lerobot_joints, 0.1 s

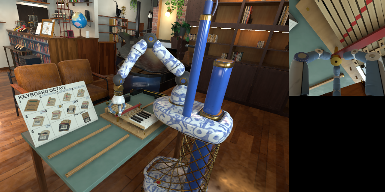R joints -22 43 28 111 -35 35 -136, 372 303 79, 0 0 -100, -88 -48 0, 35, tips 0 -26 132, 22 13 133, -22 13 132. Torso joints 574. Base. Camera -363 1015 650, 54 -75 -38, -79 -61 8
{"j1.pos": -21.6, "j2.pos": 43.0, "j3.pos": 28.4, "j4.pos": 110.8, "j5.pos": -34.9, "j6.pos": 34.8, "j7.pos": -135.6, "grip.pos": 25, "thumb_x.pos": 0.0, "thumb_y.pos": -25.8, "thumb_z.pos": 132.4, "index_x.pos": 22.1, "index_y.pos": 12.8, "index_z.pos": 132.6, "middle_x.pos": -22.1, "middle_y.pos": 12.7, "middle_z.pos": 132.2, "t1.pos": 574.4, "forward.pos": 0.0, "left.pos": 0.0, "turn_left.pos": 0.0}

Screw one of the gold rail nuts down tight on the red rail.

{"j1.pos": -16.1, "j2.pos": 45.3, "j3.pos": 35.3, "j4.pos": 110.9, "j5.pos": -42.8, "j6.pos": 37.1, "j7.pos": -158.3, "grip.pos": 25, "thumb_x.pos": 0.0, "thumb_y.pos": -26.0, "thumb_z.pos": 132.4, "index_x.pos": 22.2, "index_y.pos": 12.9, "index_z.pos": 132.5, "middle_x.pos": -22.0, "middle_y.pos": 12.6, "middle_z.pos": 132.3, "t1.pos": 574.5, "forward.pos": 0.0, "left.pos": -0.1, "turn_left.pos": 0.0}
